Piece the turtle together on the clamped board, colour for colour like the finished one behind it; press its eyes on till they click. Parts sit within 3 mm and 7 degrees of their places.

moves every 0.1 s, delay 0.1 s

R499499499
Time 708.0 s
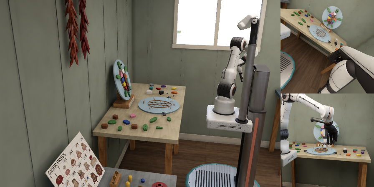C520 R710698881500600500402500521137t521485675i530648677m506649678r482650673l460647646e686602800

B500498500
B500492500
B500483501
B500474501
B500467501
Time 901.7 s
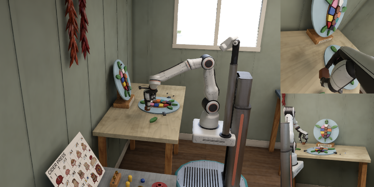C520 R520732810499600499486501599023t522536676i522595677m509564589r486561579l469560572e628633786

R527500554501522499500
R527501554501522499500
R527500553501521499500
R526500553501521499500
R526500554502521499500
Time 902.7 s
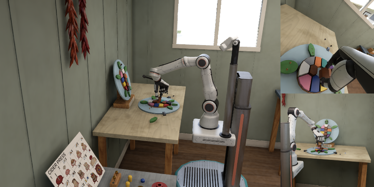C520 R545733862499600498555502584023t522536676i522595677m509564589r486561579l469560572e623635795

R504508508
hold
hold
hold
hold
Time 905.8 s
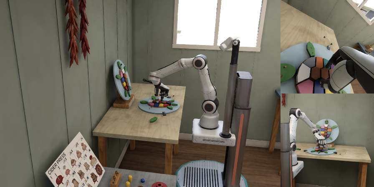C520 R546743865500600500559500581030t521531676i522601678m509563590r486560580l469559573e618636798

R498483489500505500500i500505500m500500509l501499505
R493485474500512500500m500501506r500500505
R489490459500520500500m500500503r500500503l500500502
R486496448500526500500m500500502r500500503l500500502
R485499443499529500500l500500502
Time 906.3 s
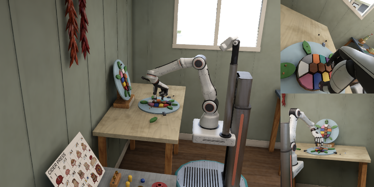C520 R544736854499600501572500569042t521523676i522611678m509562604r486558591l469556581e615637796

R485500441498529499500r500500502l501500502
R485500440498529500500l501500502
R484501439498529500500
R484501439498530500500l500499501
R485500440498530500500
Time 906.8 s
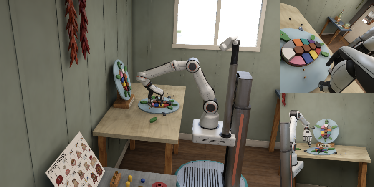C520 R534736818500600501599500516043t521522676i522611678m509562605r486557594l470556584e599644793

R486500441498529500500
R487504447498526501500
R489508454498523501500
R492512468498516501500
R496514484498509501500
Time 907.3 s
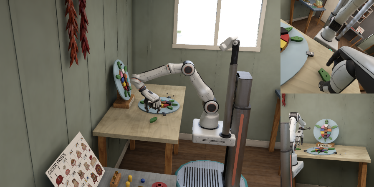C520 R528738791501600502595500470043t521522676i522611678m509562605r486557594l469555585e593647790

R500509493
R501502498
hold
R501500501499500501500
hold
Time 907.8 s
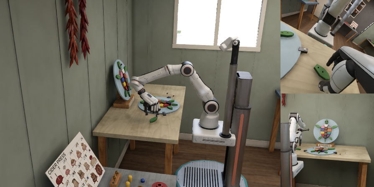C520 R526742787500600500593500462043t521522676i522611678m509562605r486557594l469555585e592648790

hold
R506505499t500504500i500498500
R510510498t500506500i500496500
R510512498i500496500
R506512499i500496500
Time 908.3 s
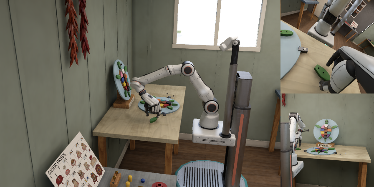C520 R529745786500600500593500462037t521527676i522608678m509562605r486557594l469555585e594647789

R503512500t500502500i500498500r500500499
R501510500t500508499i500493499m500500497r500500497l501501498
R501506500t500501500i500499500m499500500r500499500l501500500
Rt501506499i501493499m500500498r500500499l501500499
Rt500496501i499502501m500500502r500500502l500500501
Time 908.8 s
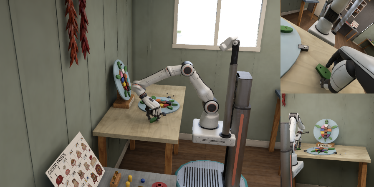C520 R530751786500600500593500462028t521533676i522602677m509562604r486557592l470556583e592648789

Ri499502501
hold
hold
R501498501
hold
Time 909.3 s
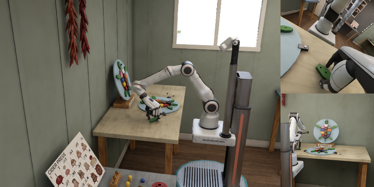C520 R530751786500600500593500462033t521529677i521604678m509561605r486557594l470556584e592648789

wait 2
Rt500507500i500493500
Rt500512500i500488500
Rt500505499i500496499r500500499
Rt501510498i501491498m500500497r500500497l500500498
Rt501515496i502485496m500499495r500500496l501500496
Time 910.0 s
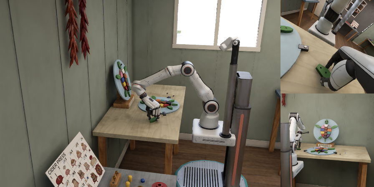C520 R530751786500600500593500462022t521537677i522597678m509562605r486557594l470556584e593648789

Rt501517496i502483496m500500495r500500496l501501496
R502494500m500500495r500500496l501501496
R502484500m500500495r500500496l501501496
R501475502m500500496r500501496
R500472504m500500496r500501496l500501497
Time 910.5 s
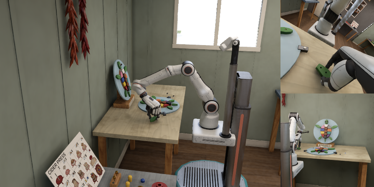C520 R530746786500600500593500463019t521539676i522596678m509561597r486557587l470557578e595646789

R499475514m500500496r499501496l500501497
R497480530500499500500m500500496r499501496l500501497
R496487545m500501497r499501497l500501497
R495495554500499499500
R494500559501498499500t502516496m500502498r500502498l500501499
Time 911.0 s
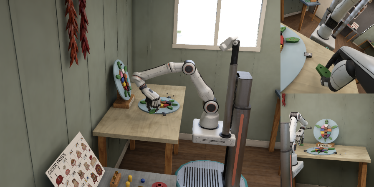C520 R528735798499600499593501463019t521539676i522596678m509562591r486558581l470558573e595646793

R493502562501498500500
R494504560
R495507555501499500500
R496510542
R498514527502499500500
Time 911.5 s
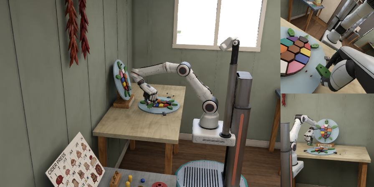C520 R524737829500600498594500466020t522539676i522596678m509564589r486560580l469559572e588654805

R499513514
R500506506
hold
hold
hold
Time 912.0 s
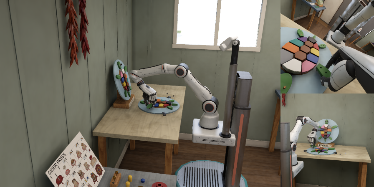C520 R523741837500600500594500467020t522539676i522596678m509564589r486560580l469559572e585657808

hold
R500503500500499500500
R499506500
R500508500
R501508501
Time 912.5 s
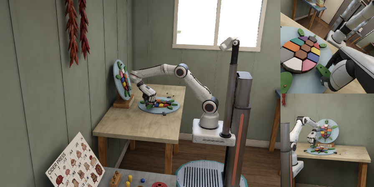C520 R523744837500600500595500467020t522539676i522596678m509564589r486560580l469559572e584658809

R501508500
R501508500
R501505500
R501501500
hold
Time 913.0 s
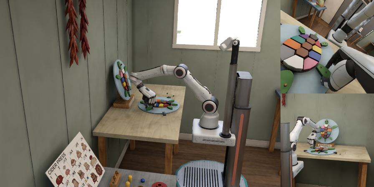C520 R523747837500600500595500467020t522539676i522596678m509564589r486560580l469559572e584658809

hold
hold
hold
R501500499
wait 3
Rt500508498i501492498
R501501500t499500500i500499500
R501500500t500499500i500501500
Rt500499500i500502500
R501499500t500498500i500502500
R501498500t500498500i500502500
Rt500491500i500509500m500499506r500500504l501497503
R500497500t500487500i500512500m500498510r500498505l501496505
R501492500i500509500m500498511r500496506l501498508
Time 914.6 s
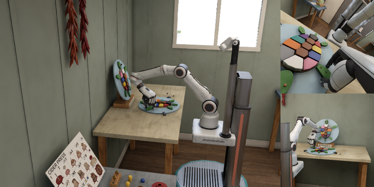C520 R523747837500600500595500467032t521531676i522604678m509563593r486560582l469557574e584658809

R501487500m500500508r500498508l500499506
R501481500m500500505l500500505
R501479500m500500503r500501505
R501480500m500500502r500500503l501500503
R501485500
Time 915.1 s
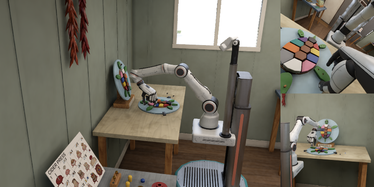C520 R523739837499600500595501467042t522523676i522610678m509561604r486557592l469556583e586656808

R500492500r500500501
hold
R501500500
hold
Ri500501500
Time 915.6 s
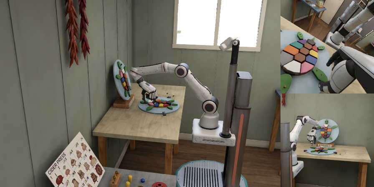C520 R523736837500600500595500467042t522522676i522610678m509562605r486557593l470556585e586656808

Rt500496501i500506501
Rt499484502i499518502
Rt500472501i500528500
Rt500471498i500525498
Rt501479497i501519497
hold
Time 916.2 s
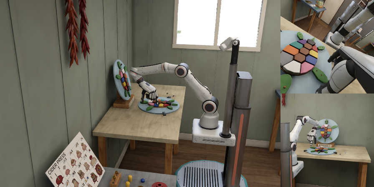C520 R523736837500600500595500467084t521495677i521639678m509562605r486557593l470556585e586656808

Rt500496499
Ri500501500
hold
hold
R509500510500493500500t500510501i500488502
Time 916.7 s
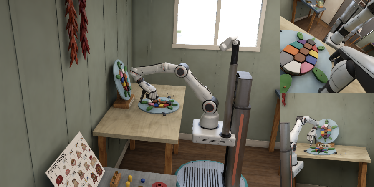C520 R523736837500600500595500467100t521484675i522649676m509562605r486557593l470556585e586656808

R518501521500485500500t500515502
R527501533500477500500t500515501i500490501
R533502543500470500500t500512500i500491500
R537502548500467500500t500510500i500489500
R539502549501466500500t500512500i500489500
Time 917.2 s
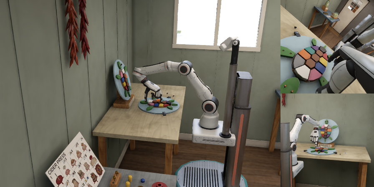C520 R535737854499600499600501507071t522504677i522631678m509562605r486557593l470556585e597648807

R540502550501465500500t500511500i500489500
R540503550502465500500t500510500i500489500
R540503550502465500500t500508497i499489495
R539502549502466500500t500508492i500488488
R540502550502465500500t500510484i501488480
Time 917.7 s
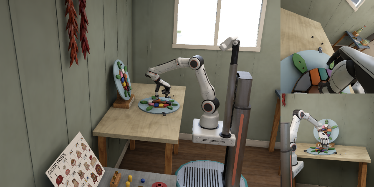C520 R554739879499600498579502562047t522519676i522613677m509562605r486557593l470556585e614639805

R540502550502465500500i502489484
R540502550503466500500t500503492i502490492
R538503548503467501500t502506492i501492498
R536507544502469501500t502511494i500496500
R531510538502473501500t500501499i500499499
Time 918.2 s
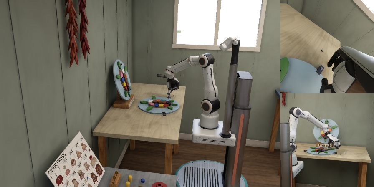C520 R576742909500600497518503598024t523533657i524594657m509562605r486557593l470556585e632634802

R522512527503482501500t500501499i501496498m500500498r500500498l500500498
R513513515503491501500t500499499i500499500m500500501r500500501l501500500
R506509506t501506498r500500501l500500501
R502502502502499500500i500498500m499500500r499500500l501500500
Rt501503500i500500501m499500500r499500500l500500501
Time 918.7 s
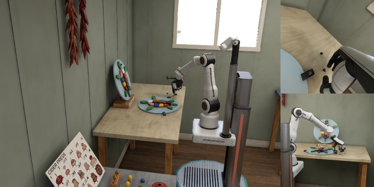C520 R585749919500600499493501600018t524538655i524593656m509562605r486557594l470556585e633635806

Rt500501499i500498499l500500499
Rt501501500i500501500m500500501l500500501
Rt500501500
R500500499l501500500
R499500499
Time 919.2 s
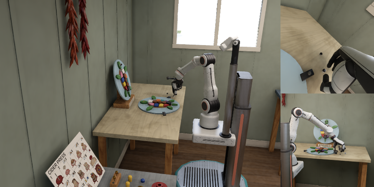C520 R585748919500600500493500600015t524541654i525592656m508561605r485557594l470556585e633635806

hold
hold
hold
R500505505
R501512509
R501515508
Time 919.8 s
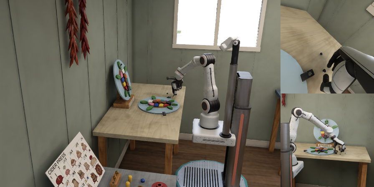C520 R584749920500600500493500600015t524541654i525592656m508561605r485557594l470556585e633635807

R500513504
R500513501
R500511499
R500507499
hold
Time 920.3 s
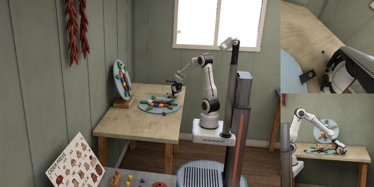C520 R584757923500600500493500600015t524541654i525592655m508561605r485557594l470556585e630637813

hold
R500501498500502500500t500503500i499499501
R500500499500504500500t500505500i500497501
hold
R501501499t500503500i500496501
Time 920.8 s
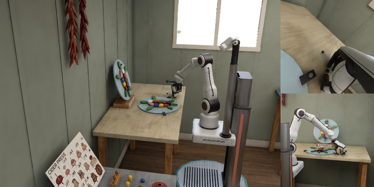C520 R584757923500600500496499600010t524544654i525591656m509561605r485557594l470556585e630637813

Rt500502500i500496501
Ri500496500
Rt500502500i500496500
Rt500503500i500496500
Rt500503500i500496501
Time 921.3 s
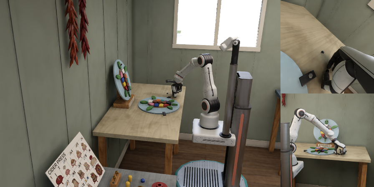C520 R584757923500600500497500600005t524547654i525586656m509561605r485557594l470556585e630637813

Rt500503500i500496501
Rt500503500i500496501
Rt500499500i500499500
Rt501501499i501498499m500501498r500501498l500500498
R501500498t501503498i501497498m500500495r500500496l501500496
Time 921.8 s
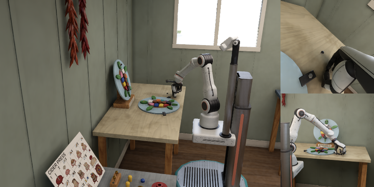C520 R584757923500600500497500600002t524549655i526583656m509561605r485557594l470556585e630637813

R500494498499498500500r500500496
R500486499500497500500t500504498i500496499m500500495r500500496l501501496
R500480500500498500500m500500496r500501496l501501496
R500479499m500500496r500501496
R496479496500498500500m500500496r500501496l500501497
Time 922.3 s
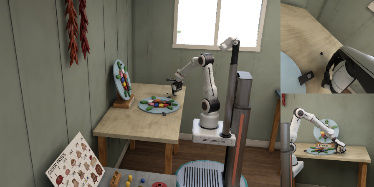C520 R584751923500600500494500600000t524550654i526582656m509562597r486557587l470557578e632636809

R490479492500497500500m500500496r500501496l500501497
R479481485500494500500m500500496r500501496l500501497
R468486478500491500500m500501496r500501497l500501497
R459493471500489500500
R454497467499488500500m500502498r499502498l500501498
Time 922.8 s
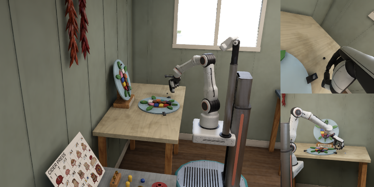C520 R576742917500600500485500599000t524550654i526582656m509562591r486558582l469558574e633634804

R453500466499488500500
R452500466499487501500
R451500465499486501500
R451500465499486501500
R452501465499487502500
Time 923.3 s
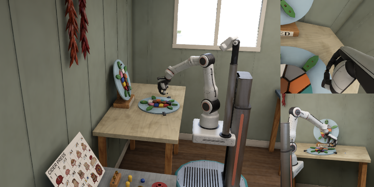C520 R547742896501600500459500591002t524550654i526582656m509564589r485560580l469559572e629634800

R451501465499487502500
R452501466499487501500
R453501467499487501500
R456502469499488502500
R462504473500489502500
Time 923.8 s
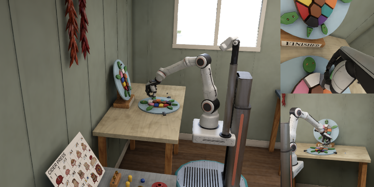C520 R521742877501600500438500579002t524550654i526582656m509564589r485560580l469559572e622636801

R474508481500492501500
R485510489499496501500
R494508495
hold
hold
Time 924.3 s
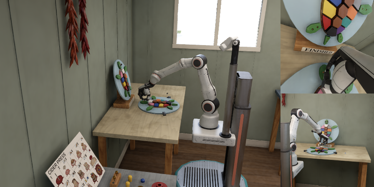C520 R510746870501600500431500572002t524550654i526582656m509564589r485560580l469559572e617637802

R501500500500500501500
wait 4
R501499500
hold
hold
R501501497
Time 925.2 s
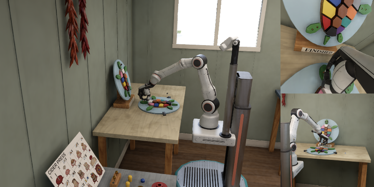C520 R510746870500600500431500572002t524550654i526582656m509564589r485560580l469559572e617637802

R500503495
R500505496
R500506499
R500504500
R501501500
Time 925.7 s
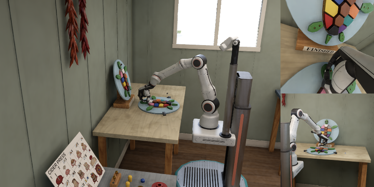C520 R510749869500600500431500572002t524550654i526582656m509564589r485560580l469559572e616637802

hold
R501499500
Rt501502500r500501499
R501500500t500501500i500499500r500501500
Rt500499500i500501500r500499500
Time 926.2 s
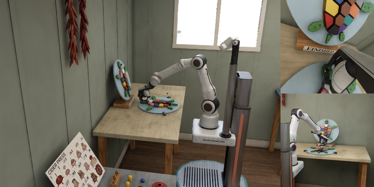C520 R510749869500600500431500572002t525550654i526582656m509564589r486561580l469559572e617637802

Rr500499500
R501499500t500498500i500502500
R501498500t500497500i500503500
Rt500494500i499507500m500499502r500500502l500499502
R501498500t500493500i499508500m500499508r500499505
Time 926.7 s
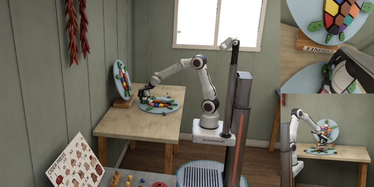C520 R510749869500600500431500572007t525547654i526585656m509564590r486560580l469559572e617637802

R501496500m500498510l500499506
R503489502m500499510r500498509l502496506
R507483507m500500507l502498507
R518484518500501500500m500500505r500499506l501499505
R529489530500502500500r500500503l500501504
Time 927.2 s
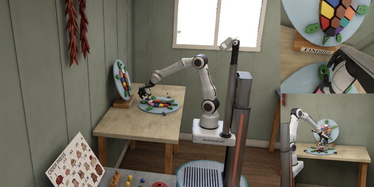C520 R514743873500600500431499573016t525540654i525593656m509562604r486557591l470556582e620636802

R536495538499503500500r500500503l500500503
R540498543500503500500
R543499545500503500500
R542499545
R542499544501502499500
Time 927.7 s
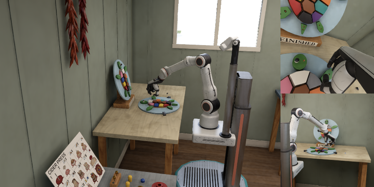C520 R533742894499600499434500576016t525540654i525593656m509561605r486557594l469556585e625636805

R543500545501503499500
R542499545501503500500
R542500545501503499500
R542500544501503499500
R542501543501503499500
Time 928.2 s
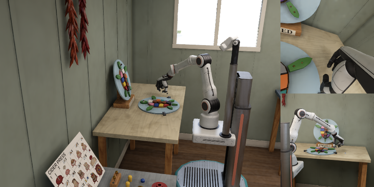C520 R555742919499600499438500579016t525540654i525593656m509561605r486557594l469556585e627637813

R538503539501503500500
R532508533
R522513522501502499500
R512514512
R504508504
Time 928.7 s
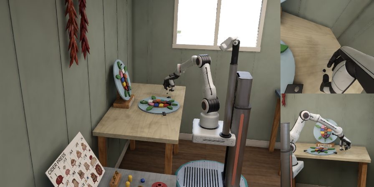C520 R572747937499600499441501581016t525540654i525593656m509561605r486557594l469556585e629641824

hold
hold
hold
hold
hold
R499499498
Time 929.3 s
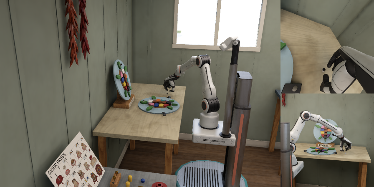C520 R573748938500600500442500581016t525540654i525593656m509561605r486557594l469556585e629642825

hold
hold
hold
R496506503
R493512508
R494515507
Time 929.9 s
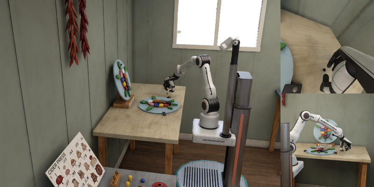C520 R572749938500600500442500581016t525540654i525593656m509561605r486557594l469556585e628643826

R497514504
R498512501
R500511499
R501506499
hold
